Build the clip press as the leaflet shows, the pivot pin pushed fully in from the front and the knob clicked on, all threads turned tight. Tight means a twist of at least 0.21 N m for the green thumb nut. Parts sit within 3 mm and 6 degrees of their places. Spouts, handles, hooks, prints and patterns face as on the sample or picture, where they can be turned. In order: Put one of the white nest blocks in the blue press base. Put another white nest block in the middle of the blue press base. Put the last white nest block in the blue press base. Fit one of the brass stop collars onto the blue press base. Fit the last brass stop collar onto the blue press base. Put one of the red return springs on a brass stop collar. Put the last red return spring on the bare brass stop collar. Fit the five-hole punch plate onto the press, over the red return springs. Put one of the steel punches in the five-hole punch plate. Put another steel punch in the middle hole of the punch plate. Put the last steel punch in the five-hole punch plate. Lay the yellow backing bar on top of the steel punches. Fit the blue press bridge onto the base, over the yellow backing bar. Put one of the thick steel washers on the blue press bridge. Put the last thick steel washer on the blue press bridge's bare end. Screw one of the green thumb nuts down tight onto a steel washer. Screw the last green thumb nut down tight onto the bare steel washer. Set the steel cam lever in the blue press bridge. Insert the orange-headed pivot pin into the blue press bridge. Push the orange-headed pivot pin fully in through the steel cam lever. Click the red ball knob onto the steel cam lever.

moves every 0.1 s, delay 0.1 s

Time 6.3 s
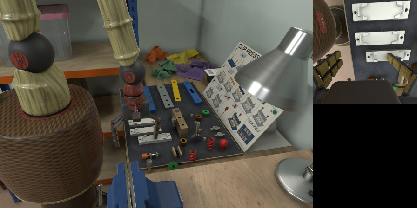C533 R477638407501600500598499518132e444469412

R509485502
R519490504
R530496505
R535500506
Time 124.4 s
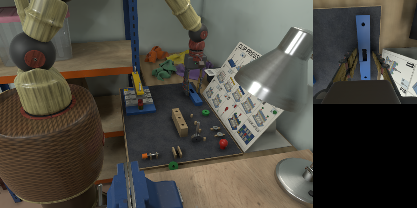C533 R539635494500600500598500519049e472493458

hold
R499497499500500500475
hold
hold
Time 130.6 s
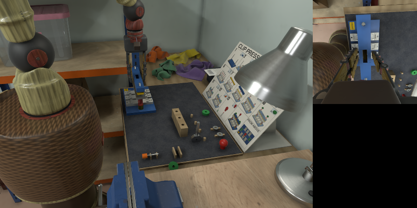C533 R474608479500600500598500519044e420459436

R500478498500500500489
R507474492
R517478484
R530488475
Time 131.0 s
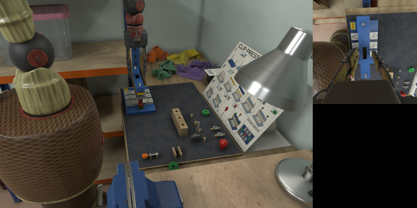C533 R474602478500600500598500519044e417457433

R539498469
R543507465499500499500
R543509465
R542510465
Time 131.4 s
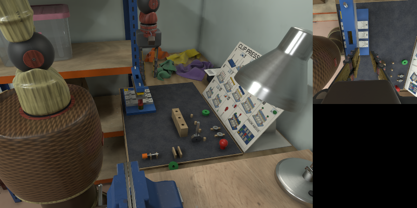C533 R492601465499600501598501519033e426458431

R542510465
R542510464
R543510464
R543510465
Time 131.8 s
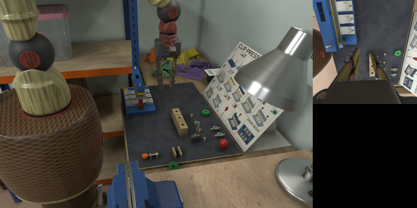C533 R509605451499600501598501519033e439463429

R543511465
R543511465
R543510465
R543510465
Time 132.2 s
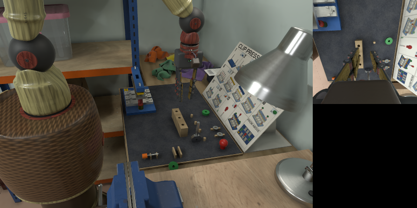C533 R527610438499600501598500519033e453469425

R542511465
R542514466
R540518468
R535526472
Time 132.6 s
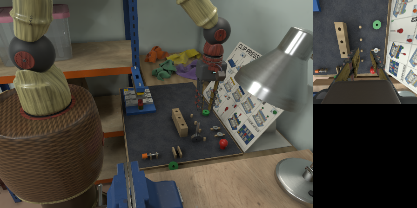C533 R545616424499600501598500519033e467478420

R529532477
R518531486
R508524494
R501512499
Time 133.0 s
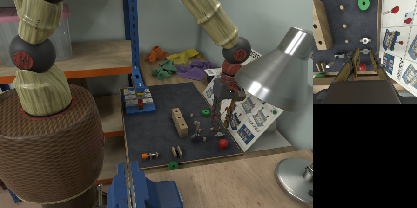C533 R555627416499600501598501519033e476487417

hold
hold
hold
R499500500
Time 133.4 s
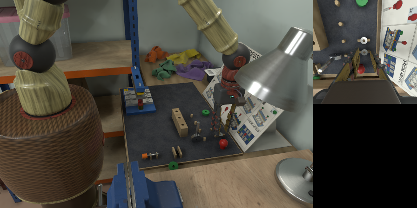C533 R556630416500600500598500519033e478488417

R499500501
R499500501
hold
hold
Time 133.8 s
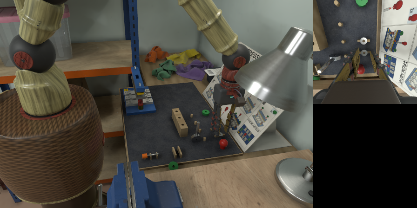C533 R556631416500600500598500519033e478489417

hold
R498500500
R498502499
R498504499
R499504499
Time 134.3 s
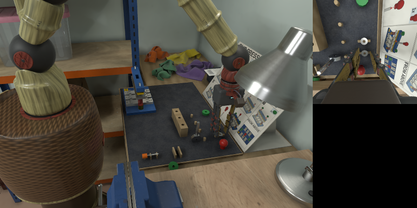C533 R555632416500600500598500519033e478489417

R499504499
R499504499
R499504500
R499504500
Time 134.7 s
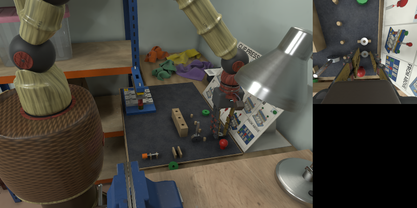C533 R555634416500600500598500519033e479490417

R499498500500500500490
R499498500500500500490
R499498500500500500490
hold
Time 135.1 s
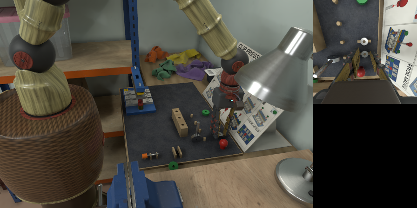C533 R555634416500600500598500519033e479491417

hold
R500498500500500500490
R499499500500500500492
hold
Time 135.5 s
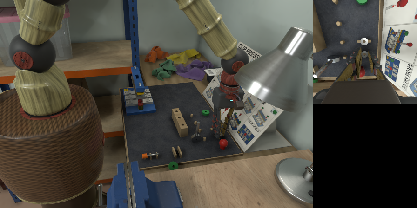C533 R555634416500600500598500519020e479491417

R499498500500500500513
hold
hold
hold
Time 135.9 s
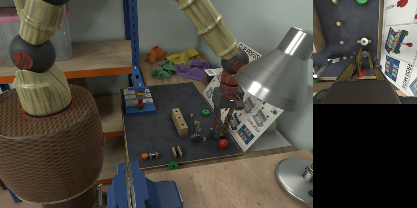C533 R555634416500600500598500519021e479491417

hold
hold
R499496500
R499490500
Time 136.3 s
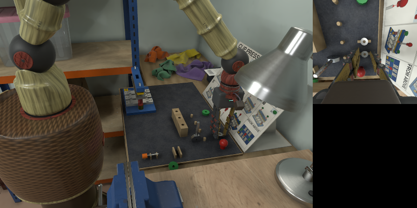C533 R555634416500600500598500519033e479491417

R499486500
hold
R498496499
hold
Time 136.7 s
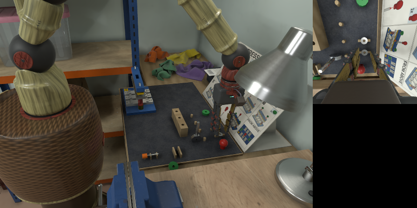C533 R555630416500600500598500519033e478489417

hold
hold
hold
R498497500
hold
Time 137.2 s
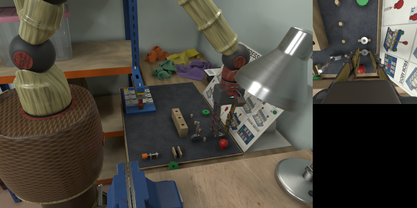C533 R555630416500600500598500519033e478489417

hold
R499498500
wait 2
R499500500
R499503500
R499505500
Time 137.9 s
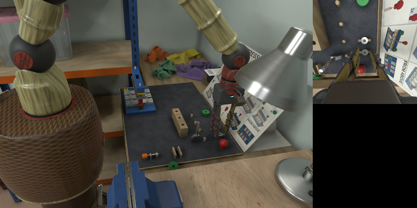C533 R555630416500600500598500519033e478488417

R499505499
R499504499
R499504500
R499504500
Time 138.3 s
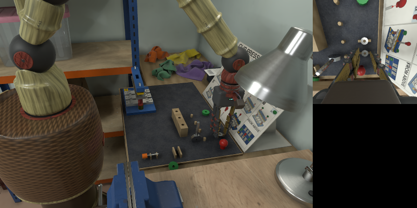C533 R555633416500600500598500519033e479490417

R499504500500500500482
R499498500
hold
hold
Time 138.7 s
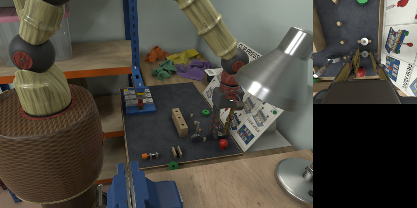C533 R555634416500600500598500519032e479491417

hold
hold
hold
R499498499500500500513
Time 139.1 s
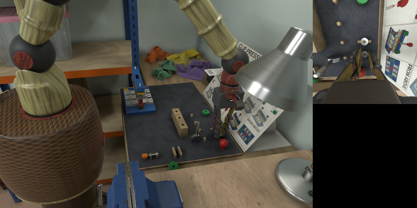C533 R555634416500600500598500519020e479491417

hold
hold
hold
hold
hold
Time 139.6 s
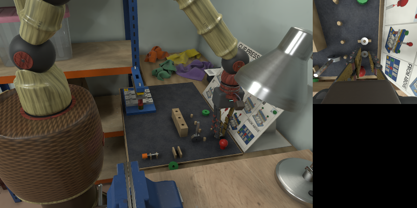C533 R555634415500600500598500519025e479491417

hold
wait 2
R499495500
R499489500
R499488500
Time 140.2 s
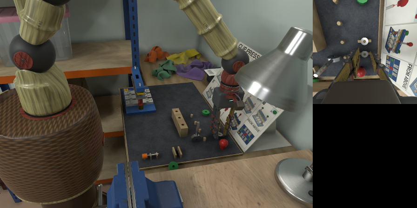C533 R555634416500600500598500519033e479490417

R499492500
hold
hold
hold
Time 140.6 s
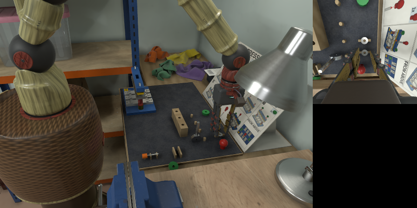C533 R555631416500600500598500519033e478489417

hold
R498500499
R498502499
R498504499
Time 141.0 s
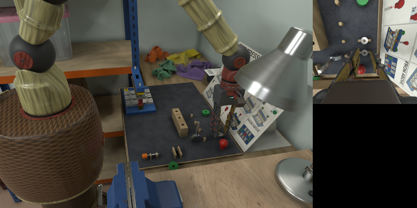C533 R555631415500600500598500519033e478489417

R499504499
R499504499
R499504500
R499504500
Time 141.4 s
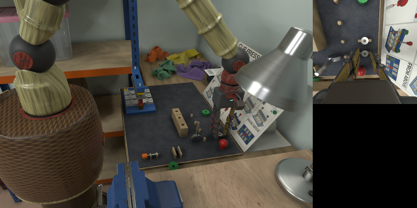C533 R555634415500600500598500519033e479491417

R499504500500500499482
R499498500
R499498500500500500500
hold
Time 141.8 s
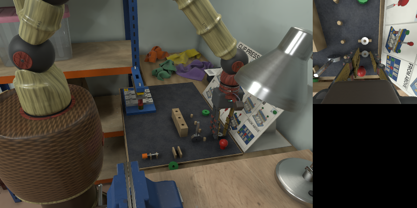C533 R555634415500600500598500519033e479491417

hold
hold
hold
R499498500500500500513
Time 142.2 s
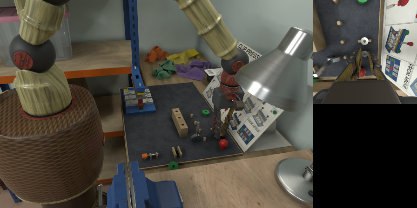C533 R555634415500600500598500519020e479490417

hold
hold
hold
hold
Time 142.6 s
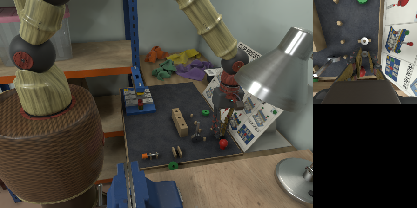C533 R555634415500600500598500519024e479491417

hold
hold
hold
R499495499
R499489499
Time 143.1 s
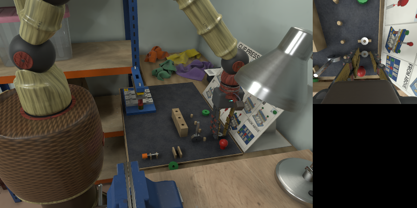C533 R555634415500600500598500519033e479491417

R499487500
hold
hold
hold
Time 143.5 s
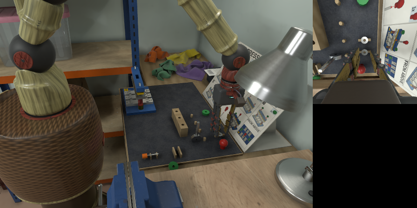C533 R555630415500600500598500519033e478489417

hold
hold
R498501500
R498504500
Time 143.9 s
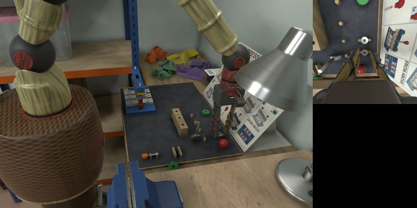C533 R555631415500600500598500519033e478489417

R498505500
R499504500
R500504500
R499504499
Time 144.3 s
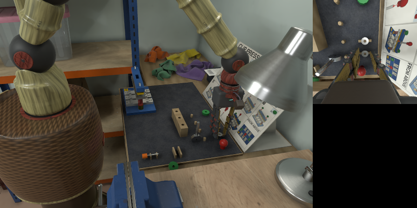C533 R555633415500600500598500519033e479490417

R499504499
R499498500500500500490
R499498500500500500490
R499499500500500500490
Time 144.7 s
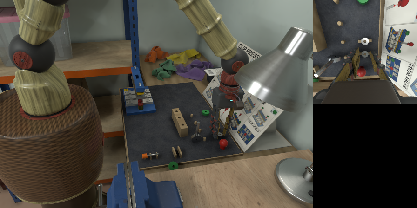C533 R555634415500600500598500519033e479491417

hold
hold
R499498499500500500490
R499498499500500500490
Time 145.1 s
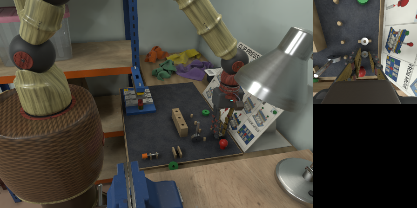C533 R555634416500600500598500519023e479490417

hold
hold
hold
R499498500500500500513
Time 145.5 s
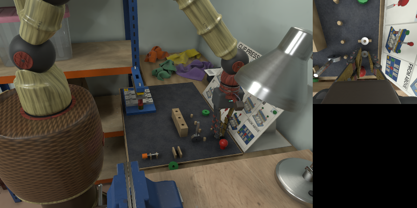C533 R555634415500600500598500519020e479490417

hold
hold
hold
hold
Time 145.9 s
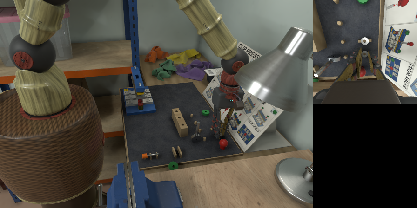C533 R555634415500600500598500519020e479490417

hold
hold
hold
R499497500
R499491500
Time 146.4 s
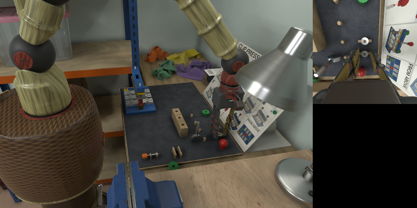C533 R555634415500600500598500519033e479490417

R499487500
hold
hold
hold
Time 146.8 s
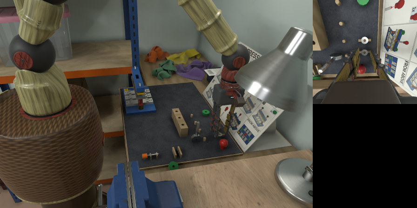C533 R555631415500600500598500519033e478489417

hold
hold
R498496499500512499496
R498494499500524499500
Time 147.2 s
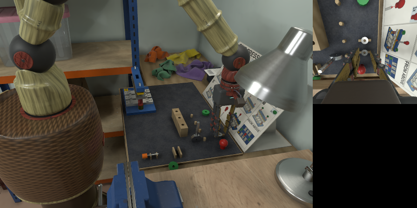C533 R555631415500600500598500518033e478489417

R499494500500531500500
R500495500500532500500
R500496500500532500500
R499496500500532500500
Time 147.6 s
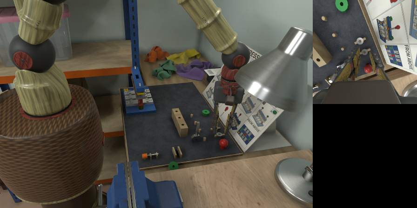C533 R555629415500600500595500470029e477488417

R498496500500532500500
R499497500500532500500
R499499500500532500500
R500501500500532500500
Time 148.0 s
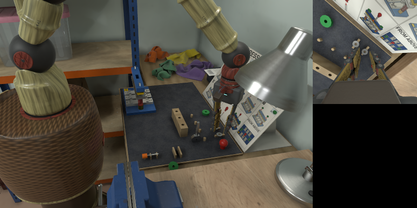C533 R555629415500600500576500435029e477487417

R499501500500532499500
R499501499500532499500
R498502499500531500500
R499502500500529500500
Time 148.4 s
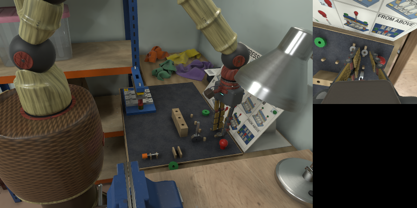C533 R555630415501600500540500408029e477488417

R499501500500518500500
R499499500500507500500
hold
hold
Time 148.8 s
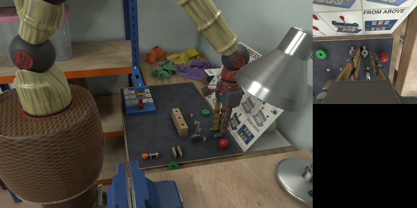C533 R555631415500600500519500402029e478489417

R499499500
R499501500
R498503500
R498504500
R499504500
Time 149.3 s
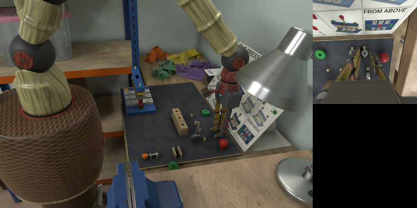C533 R555632415500600500519500402029e478489417

R499504500
R499505500
R499504500
R500504500500500500486
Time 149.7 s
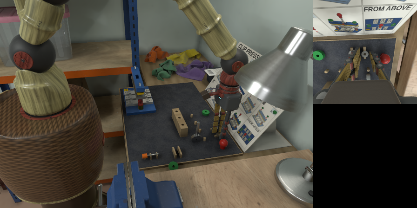C533 R555634415500600500519500402029e479490417

R500502500
R499501500
hold
R499499499
